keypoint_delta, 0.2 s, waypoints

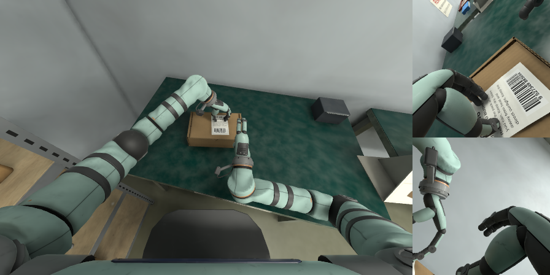R 119 410 304, 11 41 91, 5 -91 40, 62, tips 13 2 105, 18 77 105, 4 77 105. L 65 480 417, 1 100 1, -99 1 -13, 32, tips 13 -17 104, 17 -61 105, 3 -62 105. Base. Head 0 49. Camera 1346, 0 83 55, 100 0 0

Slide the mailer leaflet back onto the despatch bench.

R500500500500500500500500499t500500500i500500501m500500500 L499504488494499498503500498t500499501i501500500m501496502 B500500500
